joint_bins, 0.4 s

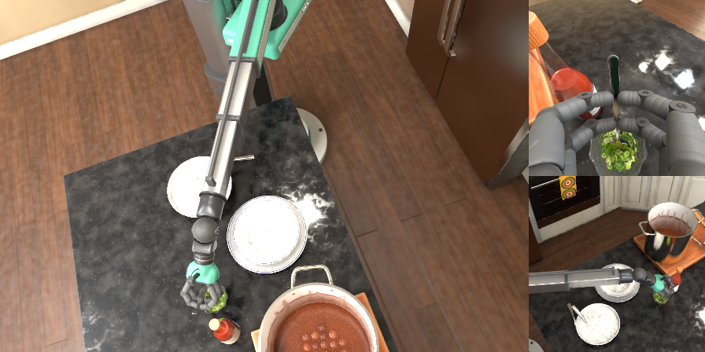R joints 73 199 229 -3 -39 96, 365 -1053 127, 19 -76 -63, -97 -23 -2, 4, tips 18 -11 130, 18 9 130, -18 8 131, -18 -9 131. Torso joints 865. Camera 840 -1079 1526, -32 31 -90, 88 46 -15

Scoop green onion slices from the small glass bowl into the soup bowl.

128 128 128 128 128 128 0 128 128 128 128 128 128 128 128 128 128 128 128 160
